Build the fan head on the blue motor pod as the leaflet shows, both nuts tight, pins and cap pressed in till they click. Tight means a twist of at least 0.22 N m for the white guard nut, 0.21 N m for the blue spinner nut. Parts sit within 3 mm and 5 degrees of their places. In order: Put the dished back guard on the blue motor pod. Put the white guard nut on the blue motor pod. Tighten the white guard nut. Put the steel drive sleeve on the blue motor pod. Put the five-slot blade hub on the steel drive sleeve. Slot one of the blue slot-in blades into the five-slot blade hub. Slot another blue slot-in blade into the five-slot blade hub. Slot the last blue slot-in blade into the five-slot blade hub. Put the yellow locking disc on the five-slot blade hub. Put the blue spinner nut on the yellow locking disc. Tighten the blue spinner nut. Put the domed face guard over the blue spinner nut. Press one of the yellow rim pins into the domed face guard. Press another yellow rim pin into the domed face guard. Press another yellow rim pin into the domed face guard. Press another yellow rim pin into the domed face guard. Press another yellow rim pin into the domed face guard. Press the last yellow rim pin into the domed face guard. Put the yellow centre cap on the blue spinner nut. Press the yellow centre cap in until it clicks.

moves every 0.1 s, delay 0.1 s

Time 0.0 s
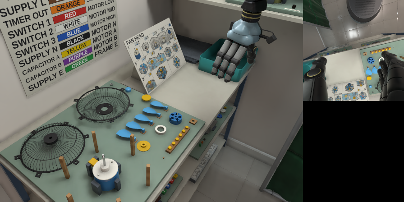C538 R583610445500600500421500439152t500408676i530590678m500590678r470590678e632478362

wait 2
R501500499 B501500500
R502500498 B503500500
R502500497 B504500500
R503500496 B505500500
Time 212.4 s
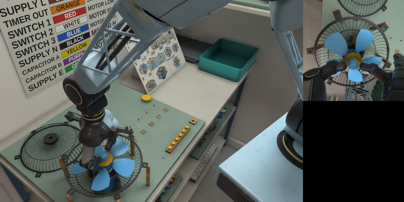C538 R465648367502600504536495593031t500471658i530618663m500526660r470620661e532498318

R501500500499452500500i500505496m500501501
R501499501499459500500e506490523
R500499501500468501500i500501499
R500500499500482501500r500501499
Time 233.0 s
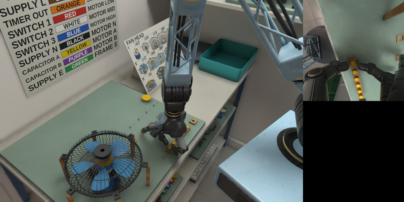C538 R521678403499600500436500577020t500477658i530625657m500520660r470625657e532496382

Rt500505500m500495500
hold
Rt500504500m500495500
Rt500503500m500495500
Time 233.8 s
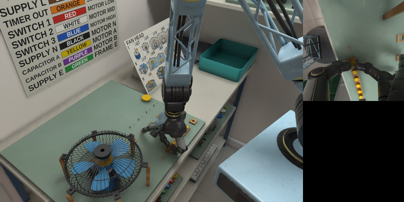C538 R521678403499600500436500577006t500482658i530625657m500511661r470625657e532496383

Rt500510494i500493506m500487491r500495504
Rt500514492i500493506m500481487r500493506
Ri500492506r500492506
R501499500t500515492i500492506r500492506
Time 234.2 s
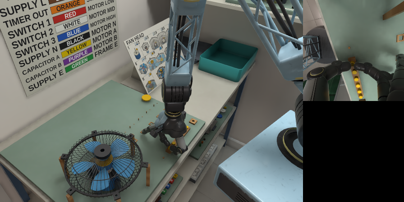C538 R521678403499600500436500577006t500482658i530619661m500511660r470620661e532496383

R501494500i500492506m500480487r500492506
R500487500i500492505r500492505
R500479500i500492505r500492505
R500472500i500492505r500492505
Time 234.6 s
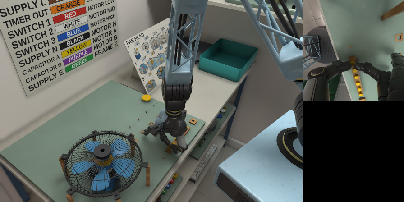C538 R521676403499600500436500577005t500482659i530610668m500511660r470610668e533495379

R498461498i500492505r500492505e524476460
R493452495500499500500i500493504r500492504e537471462
R484451487500498499500e541473468
R473455478499497498500e538478477
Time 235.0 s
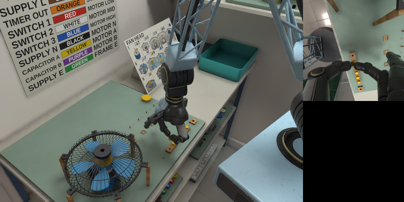C538 R520660402498600499436499577005t500482659i530600674m500511660r470600674e544484364

R462464471499496498500i500498501r500497501e526486480
R456472467499496498500
R453479464499496498500
R452483463499495499500
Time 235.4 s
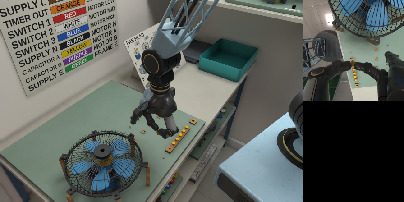C538 R506644390500600498432502574005t500482659i530598676m500511660r470595676e556478355

R453486463498495499500
R453486462498495499500
R452487462498495499500
R452487462498495499500
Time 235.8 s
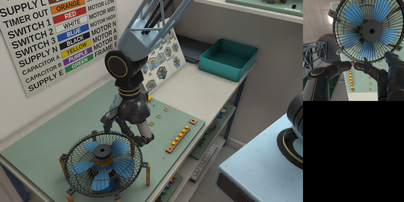C538 R486637374503600497427504569005t500482659i530597676m500511660r470595676e552480347

R452487463498495500500e482511484
R452488463498496500500
R452493462499496499500
R453499463499495499500
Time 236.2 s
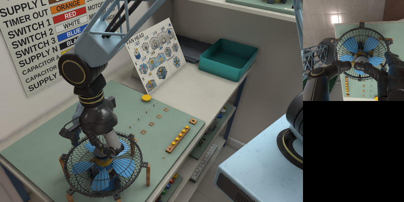C538 R463631356505600495422507563005t500482659i530597676m500511660r470595676e541486338

R458510468499496500500
R466520473499497500500
R479529483499498500500
R489533492t500515490m500480488
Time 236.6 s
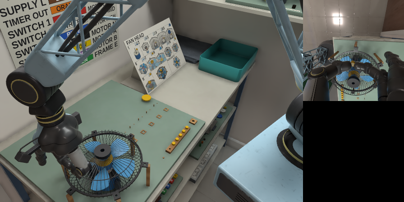C538 R448635343507600495419509558005t500482659i530597676m500511660r470595676e532493334

R497529498e484513497
R500520500e490508498
R501510500e496504500
Re500501501
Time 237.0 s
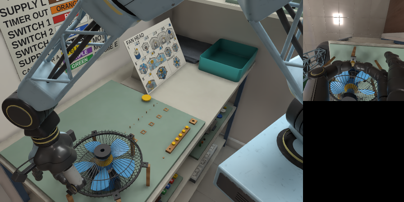C538 R445647341508600494419510558005t500483659i530597676m500511661r470595676e524500332

hold
hold
R501501501
R501502501
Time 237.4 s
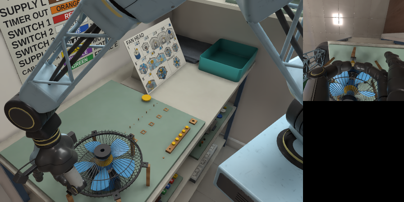C538 R445647341507600494419509558005t500483659i530597676m500511661r470595676e524500333

R501504501
R500506500
R500507500
R500506501
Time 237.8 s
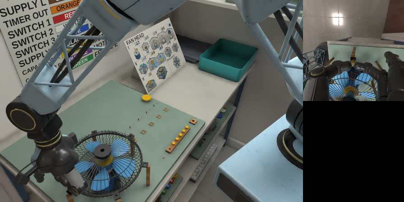C538 R445649341507600494419509558005t500483659i530597676m500512661r470595676e523501333

R501505501
hold
hold
hold
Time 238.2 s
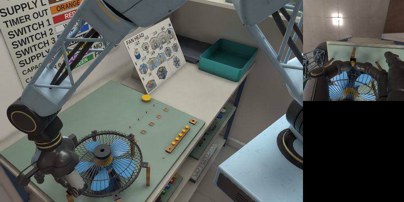C538 R445650341507600494419509558005t500483659i530597676m500512661r470595676e523501333

R501505500
R501507500
R500508500
R501509500
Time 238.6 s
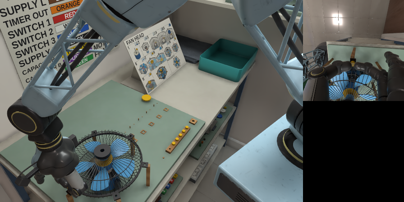C538 R445650341507600494419509558006t500483659i530597676m500512661r470595676e522501333

R501507501
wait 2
Rt500508496m500490495
Rt500501500m500499500
Rt500499500m500501500
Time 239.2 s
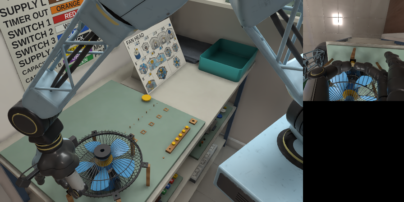C538 R445651341507600494419509558006t500482659i530597676m500511660r470595676e522502333

hold
Rt500498500m500502500
hold
Rt500494501i500502499m500506501r500502499
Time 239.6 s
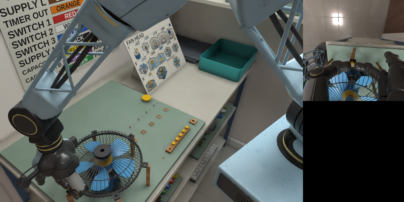C538 R445652341507600494419509558008t500481658i530597676m500512660r470595676e521502333

R500502500t500492501i500514492m500509501r500515492
Ri500520487m500507500r500517491
Rt500497500i500519487m500503500r500516490
Rt500502500i500513490r500515490
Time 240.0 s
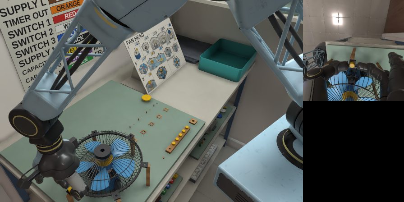C538 R445653341507600494419509558023t500474658i530612667m500520660r470609669e521503333

Ri500509493r500512491
Rt500503500r500508493
Rr500503497
R500496500i500501499r500505496
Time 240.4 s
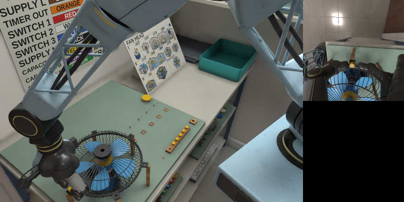C538 R445653341507600494419509558021t500476658i530624658m500521660r470621660e521503333

R500488500r500505496
R502477501
R503468502500499500500
R510463508i500502498
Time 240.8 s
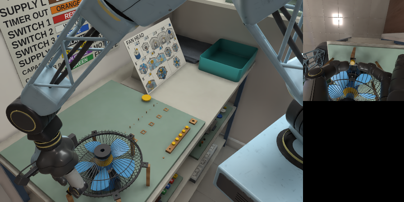C538 R445648341507600494419509558020t500477658i530623658m500521660r470624658e524500333

R522463518500498500500e530475507
R534469529500497501500
R544480535501496501500
R549491540501495500500
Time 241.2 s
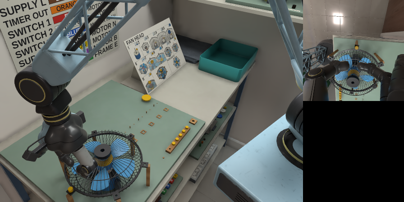C538 R454633348506600494417508555020t500477658i530623659m500521660r470623658e536490337

R550499542501495500500
R550503542501495501500
R551505541501495501500
R551505541501496500500e524488514
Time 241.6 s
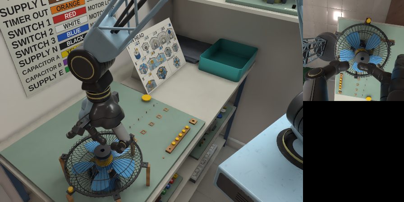C538 R474632366504600496413505549020t500477658i530623659m500521660r470623658e550481346

R550505541502496500500e523490513
R550505541502495501500e523490515
R551505541501495501500e522491516
R551507541501496500500
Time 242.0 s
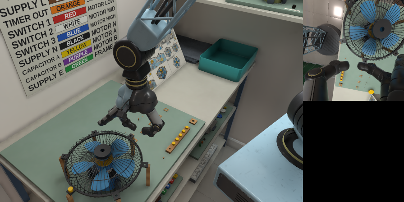C538 R496634384502600498410502543020t500477658i530623659m500521660r470623658e560476353

R549512541501496500500
R544519537501496501500
R537526531501497501500
R530533524501497500500e478511520
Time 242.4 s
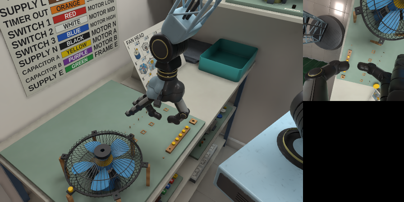C538 R516639401500600498407500537020t500477658i530623659m500520660r470623658e566474362

R519543516
R510550508
R504549504501500500500
R501542501
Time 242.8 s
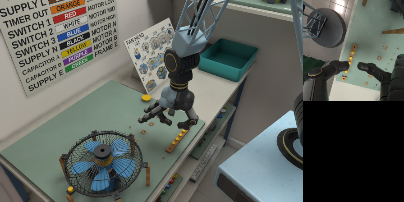C538 R525657408500600499406500535020t500477658i530623659m500520660r470623658e553481374

R500531499r500502498
R500521499
R500510500
hold
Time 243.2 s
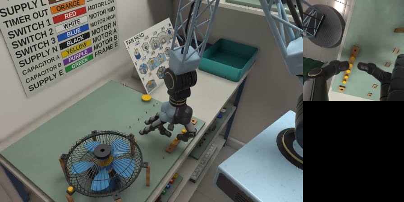C538 R525671409500600499406500534020t500477658i530623659m500520660r470623659e543490386

hold
hold
R499507499
R499514499
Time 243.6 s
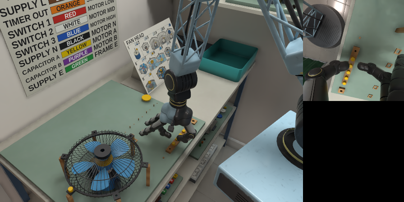C538 R525672409500600500406500535020t500477658i530623659m500520660r470623659e543491387

R500516499
R500513500
R501508500
hold
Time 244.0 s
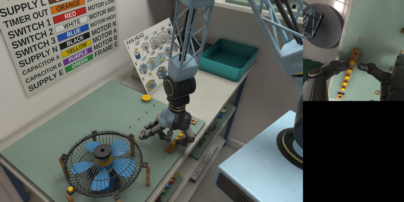C538 R525678409500600500406500535020t500477658i530623659m500520660r470623659e539495392

hold
hold
R500500500t500504500i500502498m500496500r500502498
R500501500t500505500m500495500
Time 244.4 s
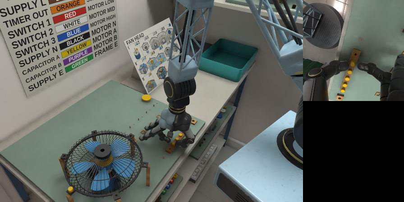C538 R525678409500600500406500535020t500477658i530623659m500520660r470623659e539496393

Rm500495500
Rt500504500m500495500
Rt500504500m500495500
Rm500495500
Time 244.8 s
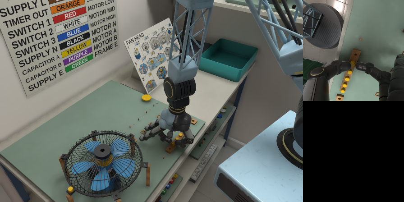C538 R525679409500600500406500535009t500482659i530622660m500514660r470622659e539496394

Rt500499499m500495499
Rt500502497i500502498m500495497r500502498
Rt500503497i500501499r500500499
Rt500505498i500499500m500495497r500499500
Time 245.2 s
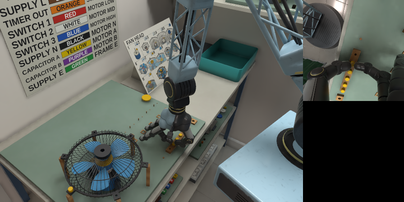C538 R525678409500600500406500535006t500482658i530621660m500511660r470621660e539496393

Rt500505498i500499501m500494497r500499500
Rt500506498i500499500m500493497r500501499
R500499500t500506497i500501499m500492496r500502498
R500494500i500499500r500502498
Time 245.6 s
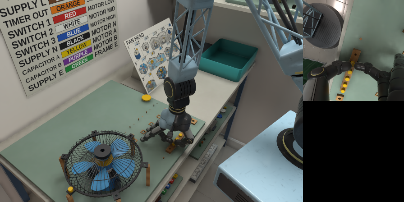C538 R525678409500600500406500535006t500483658i530618663m500512660r470615665e539496394

R500487500i500494504m500490495r500502498
R500478500t500507496i500493505m500490494
R500472499i500493505m500489494r500504497
R499461498500498500500
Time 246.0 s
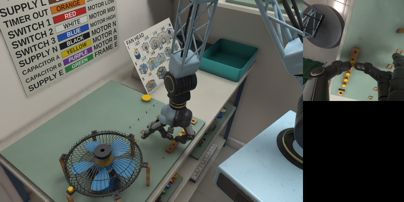C538 R525670408499600500406499534006t500483658i530611667m500512661r470611668e544489386

R497452496500495499500t500508495i500496503m500487492r500503497
R492449487500485499500e532472450
R486452478500475498500t500510495i500496502m500486492r500501499e534476456
R481460471500466498500i500498501m500485491e532482466
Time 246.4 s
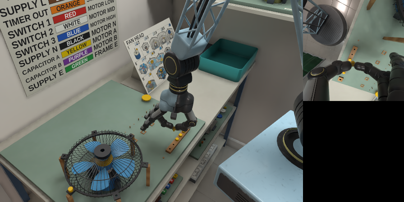C538 R523652404499600499402499520006t500483658i530608670m500512660r470610669e555480371

R478467466500460497500t500511494i500497501m500484491e528487475
R477474463501457497500i500497502m500483490r500503498e521491481
R476479462501456497500e515494485
R476482462501456498500t500512493i500497502m500482489r500502498e510496488
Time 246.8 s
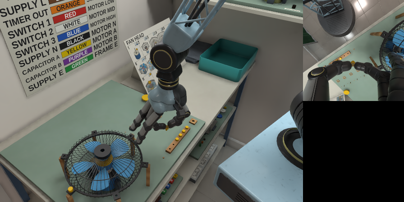C538 R514638390503600501408503462005t500483659i530604672m500512661r470610669e568474359

R477483463501457498500
R477487463501458498500t500513492i500497501m500481488r500499500
R478493464501459499500
R480503467501463499500i500496502m500479487
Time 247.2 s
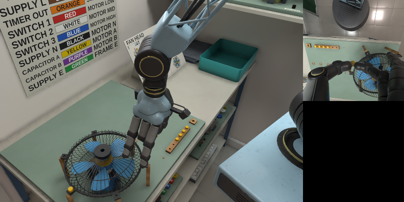C538 R505632374503600506449507414005t500483659i530600674m500512661r470605672e571472355

R483513472501468499500t500514491i500496502m500479486r500504497
R488524481500478500500
R493532489500487501500
R498530496
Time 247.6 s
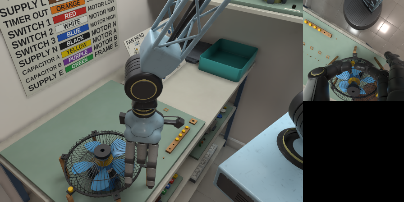C538 R498639364501600509488509401005t500483659i530597675m500512660r470603674e564474353

R500523499i500498501
R501512500
R501505500e496502497
R501500500500500500500e500500497
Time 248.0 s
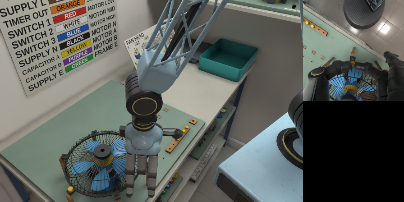C538 R498648363501600509490509401005t500483659i530595676m500512660r470602674e554478352

Re500500499
hold
hold
R500501501
R500503502
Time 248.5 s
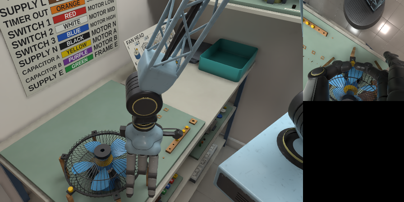C538 R498648363501600509490509401005t500483659i530595676m500512660r470602674e554478352

R500505502
R500506501
R500506500
R500506500
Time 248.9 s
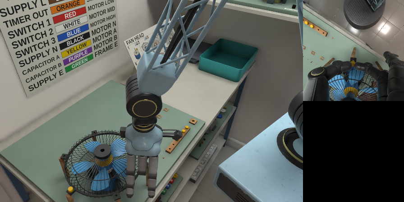C538 R498649364501600509490509401005t500483659i530595676m500512660r470602674e552479352

R500505500
hold
hold
R500504500
